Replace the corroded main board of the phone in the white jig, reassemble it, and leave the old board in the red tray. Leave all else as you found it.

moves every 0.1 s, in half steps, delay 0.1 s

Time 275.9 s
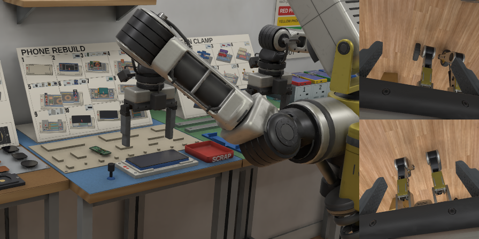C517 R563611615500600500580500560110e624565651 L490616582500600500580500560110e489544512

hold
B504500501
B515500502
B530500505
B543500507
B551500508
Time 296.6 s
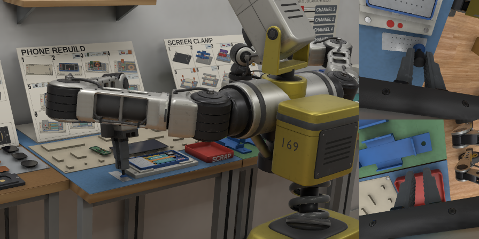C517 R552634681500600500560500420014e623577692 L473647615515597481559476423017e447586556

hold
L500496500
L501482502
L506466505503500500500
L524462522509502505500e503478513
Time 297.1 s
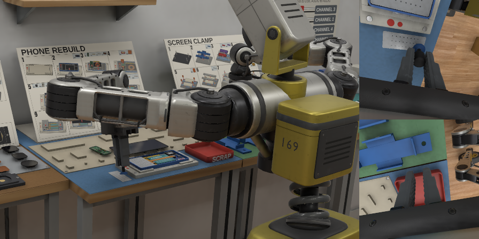C517 R551634681500600500560500420014e623577692 L473644615515597481560476423017e447586556

L542466541517502512500e506472531
L555480556521500517500
L559494561523500517500
L549506551517502512500
L536514533509502505500
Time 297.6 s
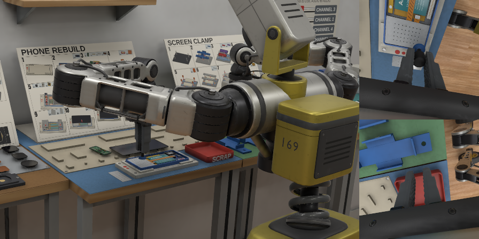C517 R552634681500600500560500420014e623577692 L486638628502600498560497420017e449580565

L518512514
L505504504
hold
hold
L500512500
L500522500
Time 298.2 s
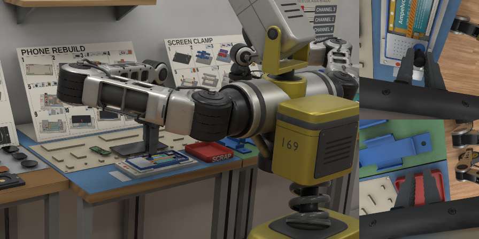C517 R551634681500600500560500420014e623577692 L489640631500600500560500420017e450581570

L500526500
L500520500501500502500
L500504500
L496490498
L489474489
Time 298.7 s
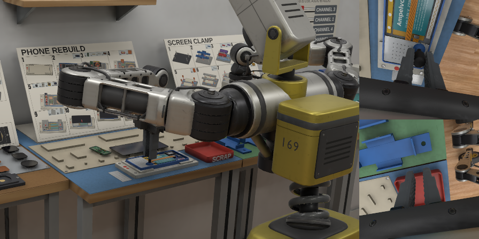C517 R552634681500600500560500420014e623577692 L489643631500600501560501420016e450583570

L476464475
L458474459e490486445
L443490445e488496421
L435498439e491502413
L436504436
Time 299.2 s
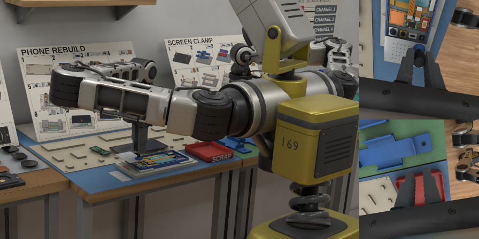C517 R551634681500600500560500420014e623577692 L480637622500600501560501420016e447580558

L443514443
L452528454
L469538473
L490538490
L499524498
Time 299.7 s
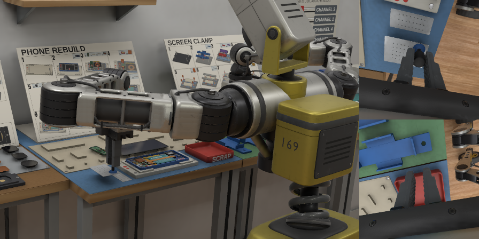C517 R551634681500600500560500420014e623577692 L466643609500600501560500420016e447584539

hold
hold
hold
L500508500
L501514502
L501516502499500498500
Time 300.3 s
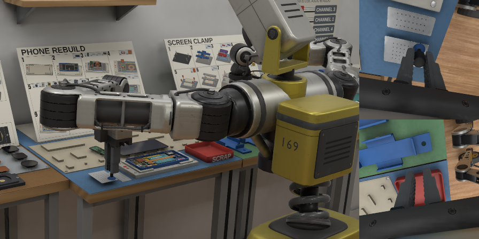C517 R551634681500600500560500420014e623577692 L466647608500600500560500420016e447586539

L500514500496500498500
L498510501490500493500
L495510504479500486500
L495512504474500479500
L495512504475500481500
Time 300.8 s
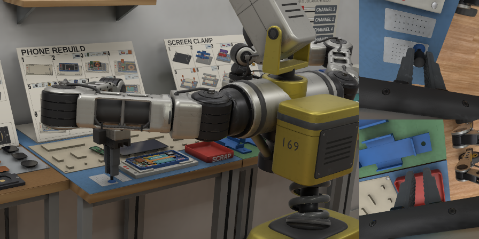C517 R552634681500600500560500420014e623577692 L466648609506600492560490420017e447586543

L497500502483500488500e500494533
L498488501
L500488500
L500492500
hold
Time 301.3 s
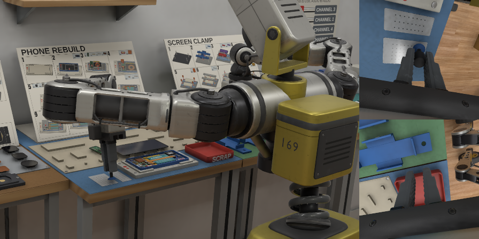C517 R552634681500600500560500420014e623577692 L466647610515597480558475422017e447585550

hold
R483504488500500503500 L500484500
R462508474496500505500 L496468498501500502500
R440510458493500508500 L478458497506500505500
R421514447493500510500 L458454494512500509500
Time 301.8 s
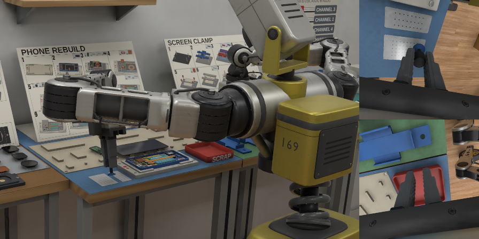C517 R547635678498600499560500420014e619577693 L465643610514597481558476422017e447584549

R412516441491500512500 L438462492517498512500
R411516440490500513500e419504499 L427476490519498515500
R410516438490500513500 L433484491518500517500
R411516437490500513500 L447488493515500513500
R413516439491500515500 L471494495
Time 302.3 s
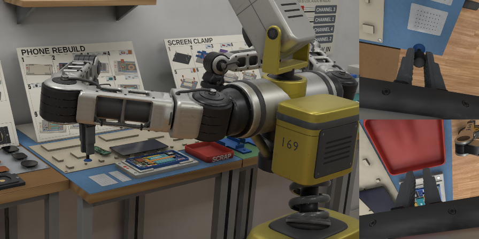C517 R524639662488599490560500420014e597578694 L449634608503600496560495420017e448582538

R416516443491500515500 L490498497
R433520456493500510500
R455524471 L501500502
R479516486498500504500
R492504496
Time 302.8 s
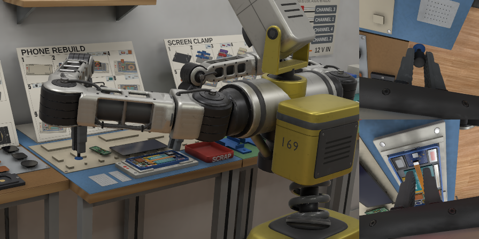C517 R504644648479596484560500420014e580584690 L445633607500600500561500420017e448582535

hold
hold
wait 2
R501502502
hold
R501500502
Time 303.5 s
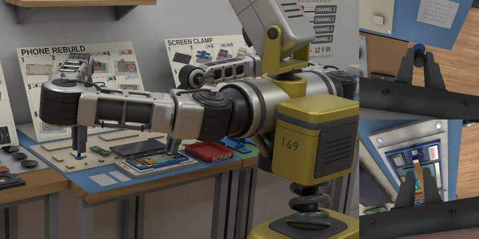C517 R503645648478596483560500420014e579585690 L445633607500600499561500420017e448582535

hold
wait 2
R500514500
R498526501502500499500
R498522501
R500510500500500500486
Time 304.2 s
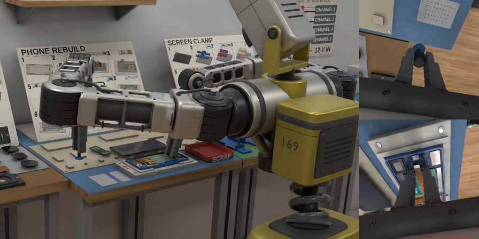C517 R503648648478596484560500420014e579586690 L445633607500600499561500420017e448582535

hold
hold
hold
R500500500
R500492500
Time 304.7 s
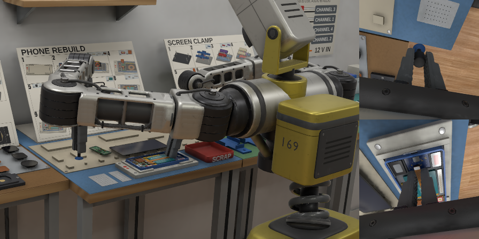C517 R503649648478596484560500420008e579586690 L445633607500600499561500420017e448582535

R501482504
R505478524
R512484549e527488509
R518492572
R522498584
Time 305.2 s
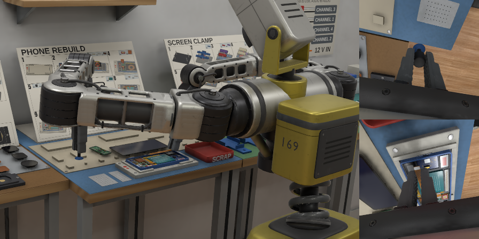C517 R505645656478596484560500420008e583584691 L445633607500600499561500420017e448582535

R524500590
R522500591
R522500591
R523500589
R521504587
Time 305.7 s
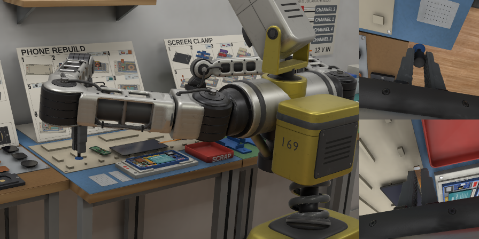C517 R512645681478596483560500420008e595586694 L445633607500600499561500420017e448582535

R521510580
R513522553
R506530528
R503522510
hold
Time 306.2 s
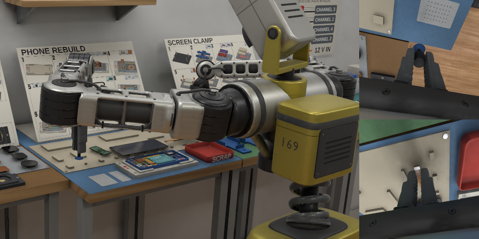C517 R516650696478596483560500420008e598589694 L445633607500600499561500421017e448582535

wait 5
R499500498
hold
hold
hold
R500506500
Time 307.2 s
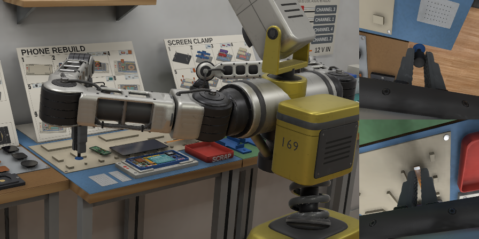C517 R516650696478596484560500420008e599590694 L445633607500600499561500420017e448582535

R500514500500500500510
R500512500500500500505
hold
hold
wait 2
R500492500
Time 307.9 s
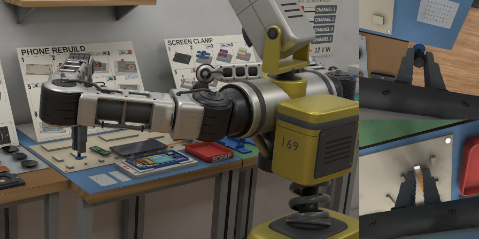C517 R515652696478596484560500420013e598591694 L445633607500600499561500420017e448582535

R499480498
R494460489
R489446476e494470499 Le500502500
R477460444498500501500e488472497
R464484414496500505500 Le500496497
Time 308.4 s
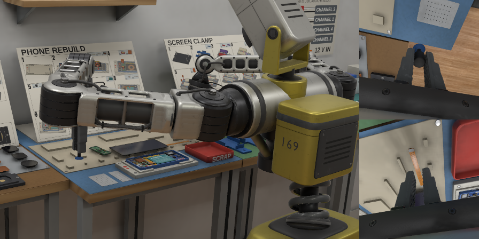C517 R514643692478596484560500420013e598587694 L445633607500600499561500420017e448582535

R460496402496500505500
R459498400496500505500
R459500400495500504500
R459500400495500504500
R459500400496500505500
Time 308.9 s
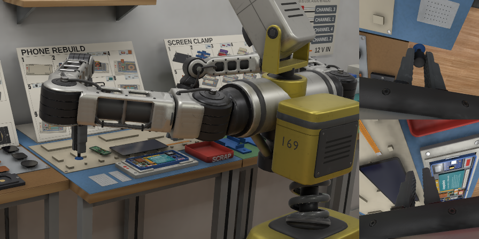C517 R502642664474595480560500420013e588584692 L445633607500600499561500421017e448582535

R460500402496500505500
R460500402496500505500
R462502408496498505500
R470510428496498505500
R481516452
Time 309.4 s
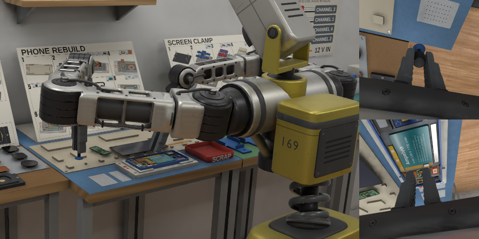C517 R491642638470593477561500421013e572584686 L445633607500600499561500420017e448582535

R490512477
hold
R500500500
hold
R500502500
R501514502
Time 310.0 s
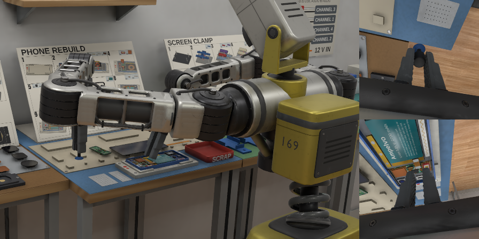C517 R489645633469592477561500421013e567586684 L445633607500600499561500420017e448582535

R501526502
R500522500497502500500
R500510500498500501487
R500502500500500500500
R500502500
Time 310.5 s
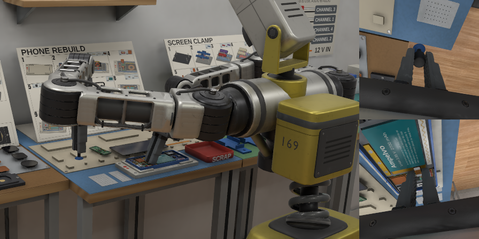C517 R489649634469592476561500421008e568588684 L445633607500600499561500421017e448582535

hold
R500500500
R500492500
R502482503
R511480524
R521486550
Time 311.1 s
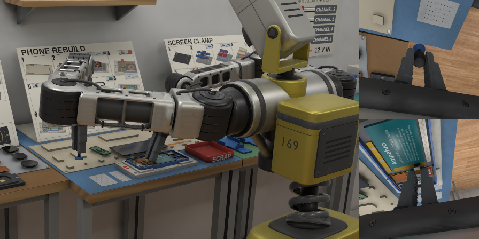C517 R490646634469592476560500420008e568587684 L445633607500600499561500421017e448582535

R528492572
R532498584
R535500589
R537500590
R537502590
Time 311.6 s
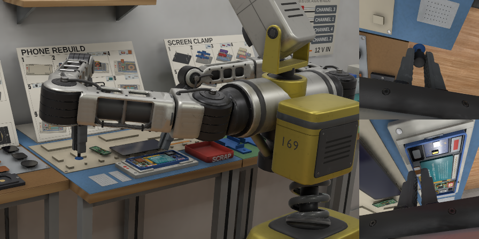C517 R498645656469592476560500420008e582588691 L445633607500600500561500420017e448582535

R535502589
R533504586
R532508578e539500508
R521522554
R510530530
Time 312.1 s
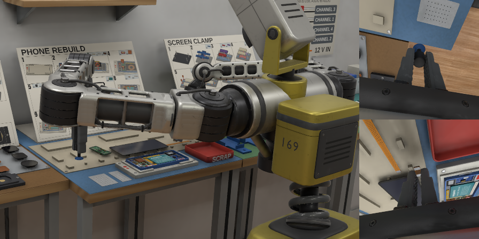C517 R508647679469592476560500420008e596589694 L445633607500600499561500420017e448582535

R505522509
R501508502
hold
hold
R500508500500502500500
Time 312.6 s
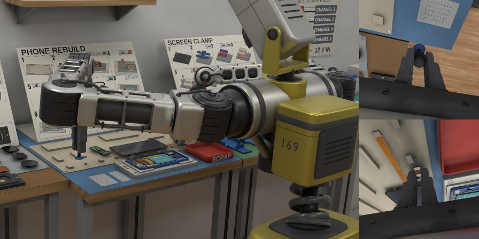C517 R509650681469592476560500420008e598591694 L445633607500600499561500420017e448582535

R500514500500502500510
R500510500500502500505
hold
hold
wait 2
R500492500 L513502510501492502500
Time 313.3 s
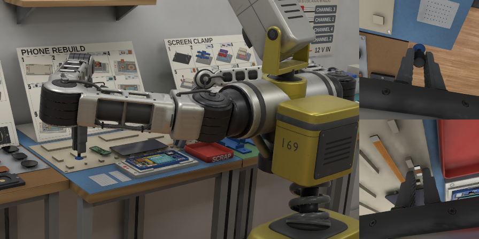C517 R509652681469592476559500419013e598592694 L445633607500600499561500420017e448582535

R500482500 L529504525501484502500
R510460503 L548504539500478500500e495490539
R526444505503500498500 L559506551499470498500e495484552
R560450509507500492500 L568506556502464499500
R591466513509500485500 L572508558502462499500
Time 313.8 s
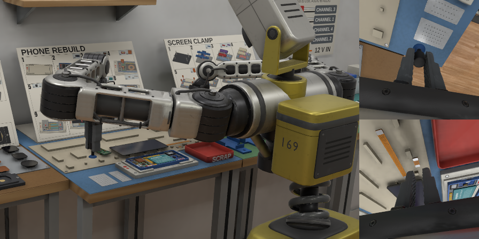C517 R512644682469592478559500419013e600588695 L455634615500600499574500432017e447581544

R606478517511498484500 L575508561500462500500
R609482517511498484500 L573508562500462500500
R611484516509500485500 L571506559500462500500
R611482516511500484500 L564506554502466499500e516490571
R609482517511498484500 L551506544502472499500e517492558
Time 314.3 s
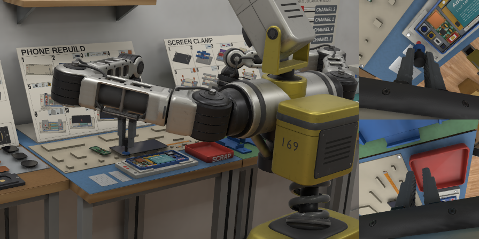C517 R540637686481597487559500420013e622583693 L475636632500600499593500463017e449580565

R609484517511498484500 L539504531500480500500
R609484517511500484500 L521502517500490500500
R605482515511500484500
R591484513509498485500
R571488511507498490500
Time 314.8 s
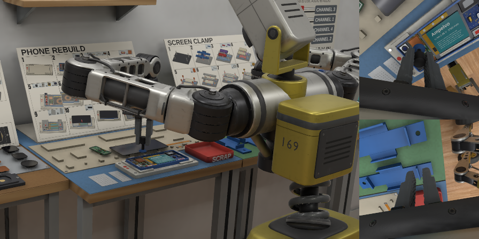C517 R569632690495600497560501420013e644583685 L484637639500600499598500478017e452578575

R540494507
R512498503500500497500
hold
hold
L500510500
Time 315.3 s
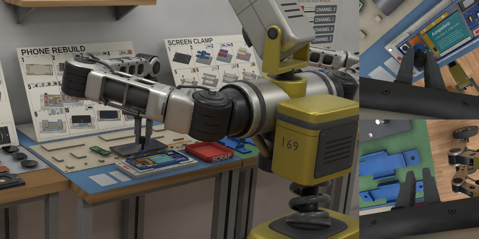C517 R579630692500600500560500420013e650584681 L484637639500600499598500478016e452579575

L500522500
L499528498
L499526498
L500524500
L500520500
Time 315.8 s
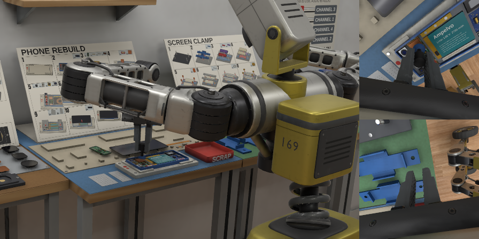C517 R579630692500600500560500420013e650584681 L484643639500600499598500478016e451581575

L500502500
R500502500 L500492500
L500484500
L497478500
L482476493
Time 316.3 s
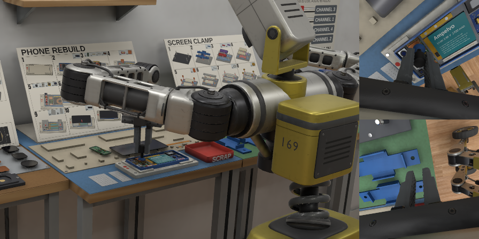C517 R579630692500600500560500420013e650584681 L484643639500600499598500478016e451581575

L462476486500498500500
L441482479
L425494474e488496451
L425512474
L436526476
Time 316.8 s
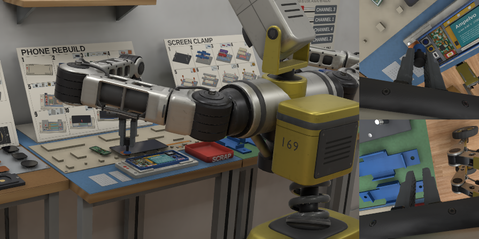C517 R579630692500600500560500420013e650584681 L471638634500600500598500479016e449580566

L462536486
L486538495
L497524500
hold
hold
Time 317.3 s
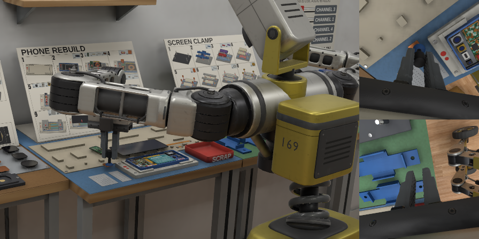C517 R579630692500600500560500420013e650584681 L462646631500600499598500479016e448584561

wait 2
L500508500
L500516500
L498516501
L498512501500500497500
L496512501498500484500
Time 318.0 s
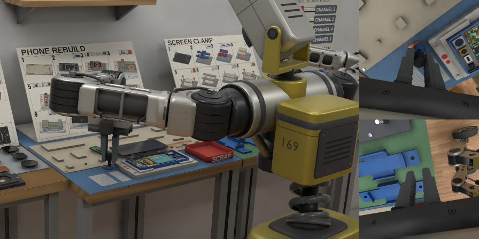C517 R579630692500600500560500420013e650584681 L462648631500600499598500479016e448585561

L493514500494500472500
L493516500492500463500
L491518502492500460500
L496520501496500475500
L498518501
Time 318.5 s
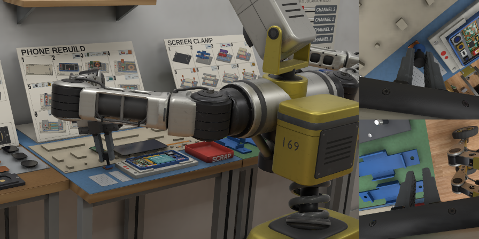C517 R579630691500600500560500420013e650584681 L461647632526596494594473479017e448588563

L500500500499500498500
L499476498e501482502
L500474500
hold
hold
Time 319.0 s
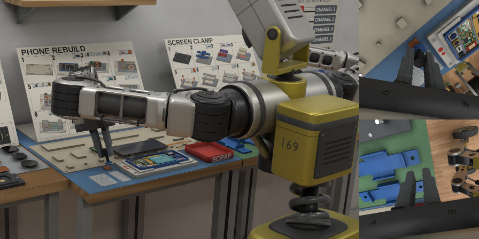C517 R579630692500600500560500420013e650585681 L460645632530595494593470479016e448587563

hold
L506482501
L512466503500504503500
L523468507505522509500
L537482512509542515500
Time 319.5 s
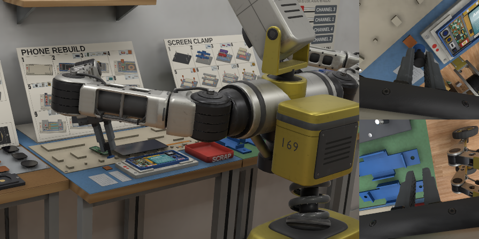C517 R579630692500600500560500420013e650585681 L462640632528596493593471476016e448585564

L548492516513554520500
L556498520514558522500
L553500520514558522500e508486527
L550502519513554520500e509486528
R500500500 L545508516510536513500e507494522
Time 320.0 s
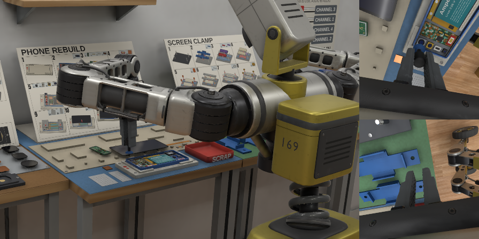C517 R579630692500600500560500420013e650584681 L476638637505600497571494430017e450582570

L537512512505518506500
L520508507501508502500
hold
hold
L500500500
L500504500
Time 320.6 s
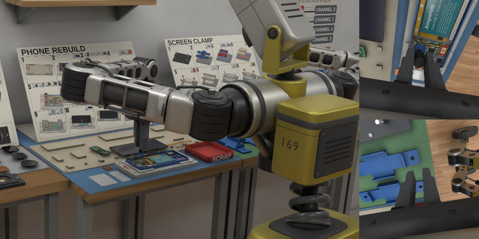C517 R579630692500600500560500420013e650584681 L482640639500600500561500420016e451581574

L500516500501500502500
L500530500
L500532500
L500524500
L500506500
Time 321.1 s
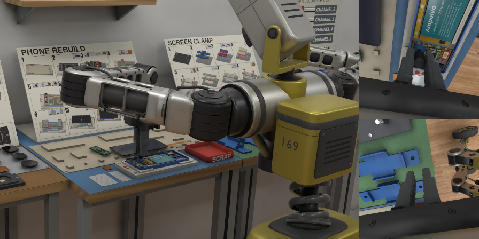C517 R579630692500600500560500420013e650584681 L483645639500600500561500420017e451584574

L500492500
L500478500
L504466502500498500500
L522470509500490500500
L539480518500478500500
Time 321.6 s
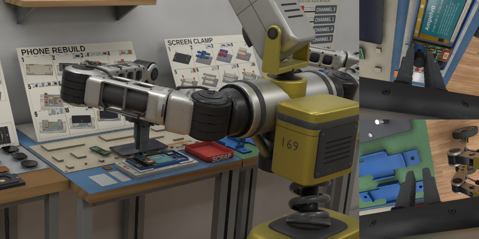C517 R579630692500600500560500420013e650584681 L483641639500600500561500421016e451582574

L549490525500460500500e519484541
L558496529500444500500
L563500530502438499500
L566500530502438499500
L564500531500438500500
